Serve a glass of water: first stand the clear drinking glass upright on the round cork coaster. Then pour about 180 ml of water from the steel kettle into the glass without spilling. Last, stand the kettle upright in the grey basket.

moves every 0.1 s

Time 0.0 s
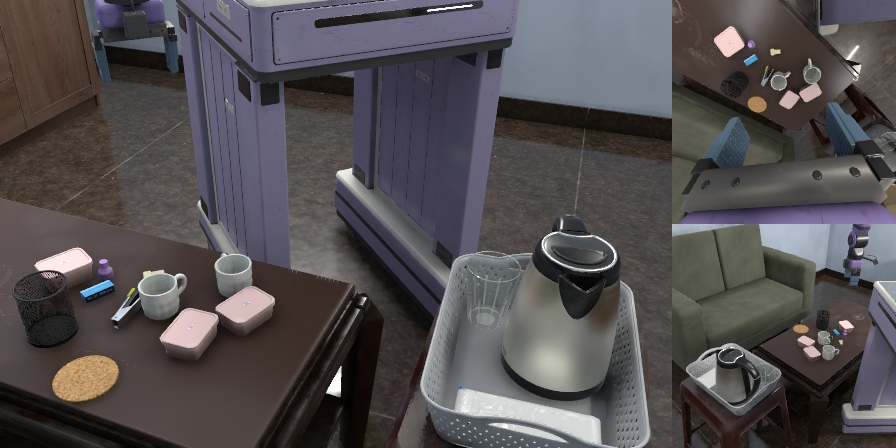C532 R422589504500600500591500541094e441438521

R501499501
R507501499
R517504495499501500500
R529507491497501500500
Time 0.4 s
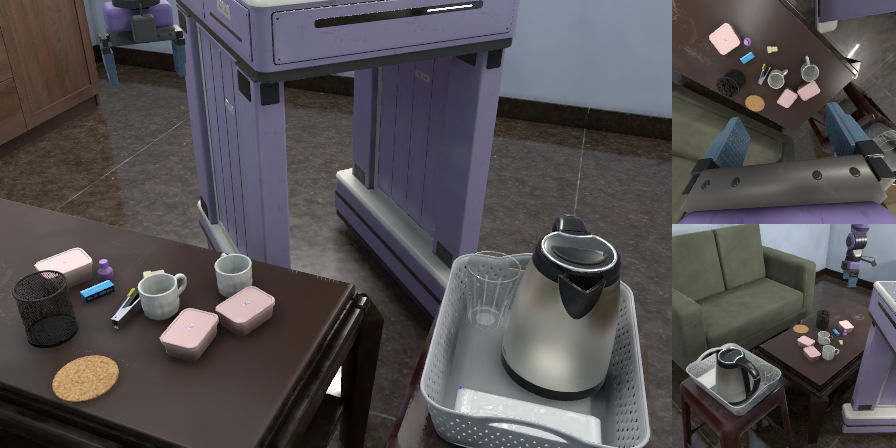C532 R426590502500600500592500540094e442438520

R539511487497502499500
R545513485497502499500
R548513484496502499500
R548513484496502499500
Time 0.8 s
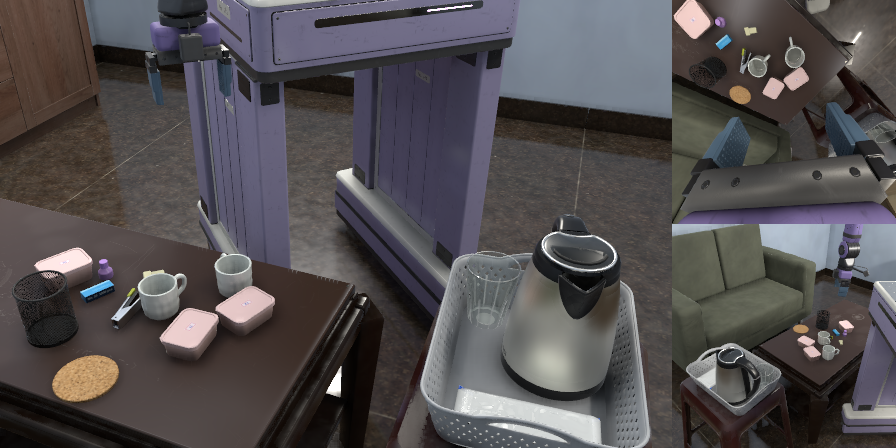C532 R447597495502600494593501537094e446442511

R548514484496502499500
R548514484497502498500
R548513484497502498500
R548513483496502499500
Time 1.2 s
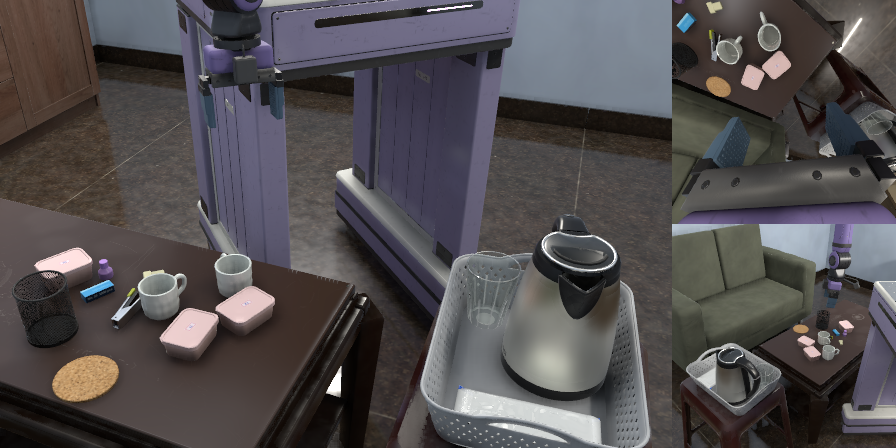C532 R468603487504599489594500534094e453449500

R548513484496501499500
R547513484496502499500e519519476
R548514483496502499500e521521476
R548513483496502499500e524520477
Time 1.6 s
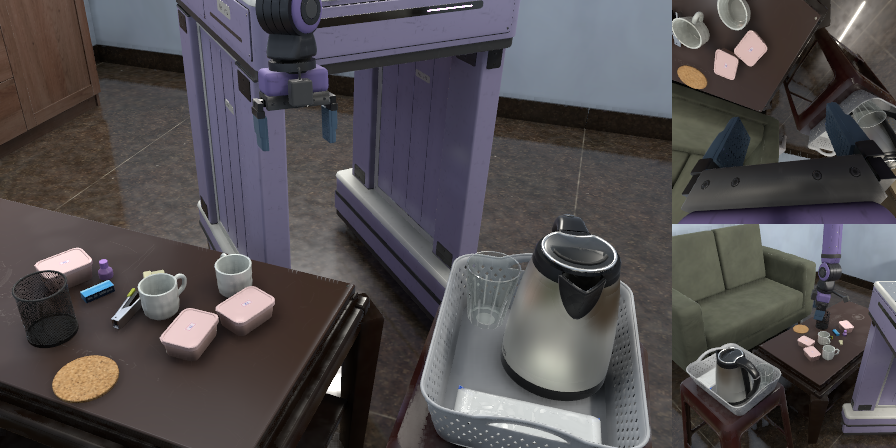C532 R486609481504599484595501532094e463457489

R548513484496502499500
R547513484497502499500
R548514484497501498500
R547513484496501498500
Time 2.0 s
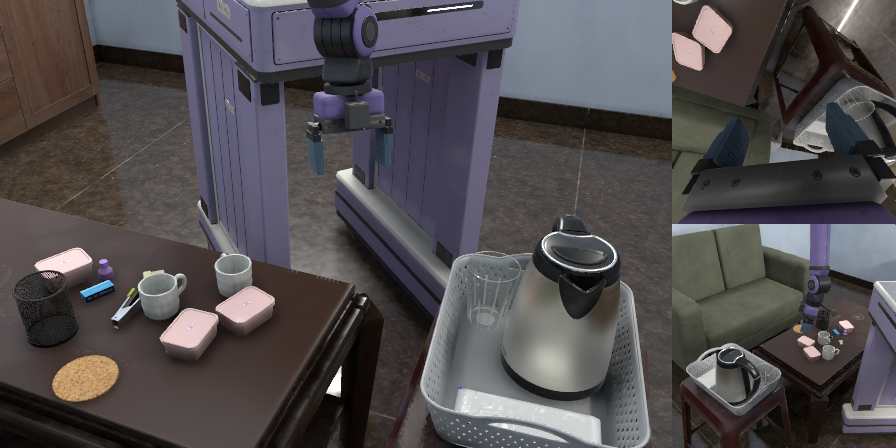C532 R509616473506598479596500529094e476466479

R547513483496502499500
R548513483496502499500e535521485
R549513483496502499500e533521487
R547513484496502499500
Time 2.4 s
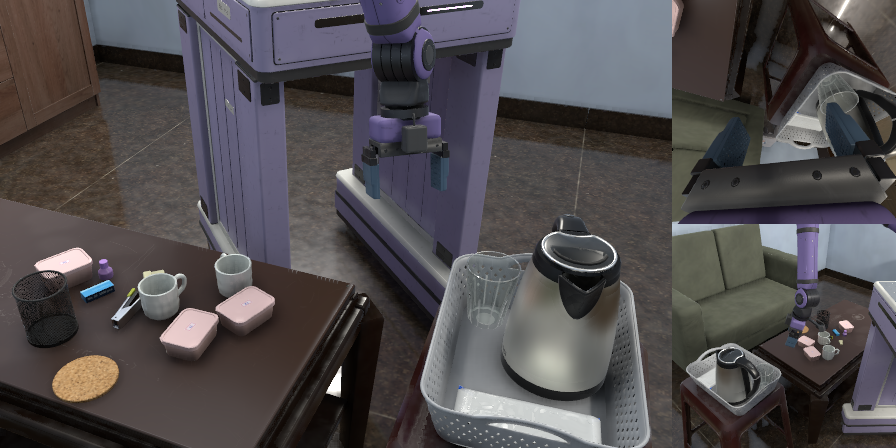C532 R530622465506596473597501525094e491474472

R548514484496502499500
R547513483496502499500
R547513483496502499500
R541511486497502499500e531517496
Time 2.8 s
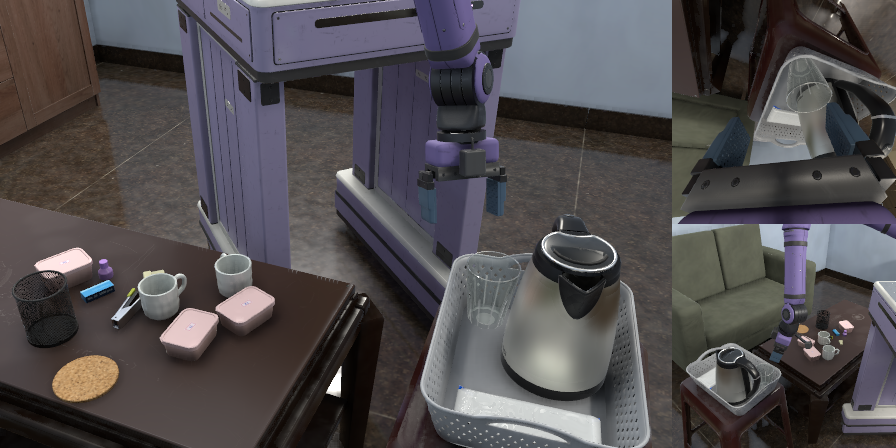C532 R551629458507595468598501522094e509482469

R533508489498501499500
R520505493
R509501498499500499500
R502499500
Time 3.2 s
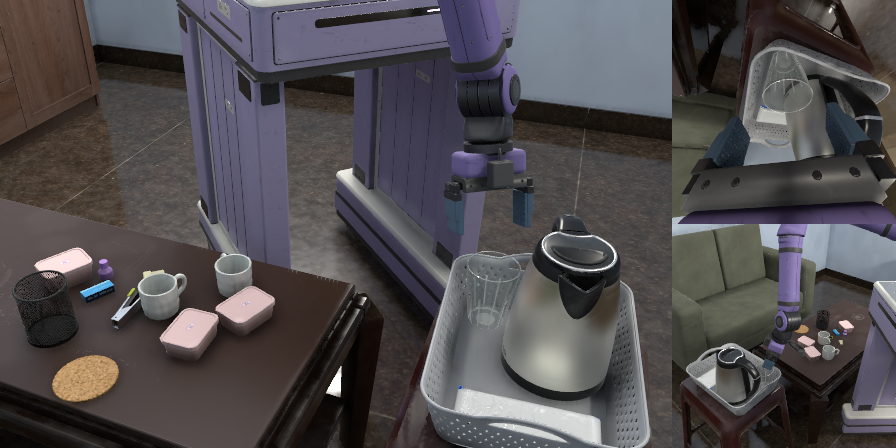C532 R558631455507594467598500521094e516486469

hold
hold
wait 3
R499498501
hold
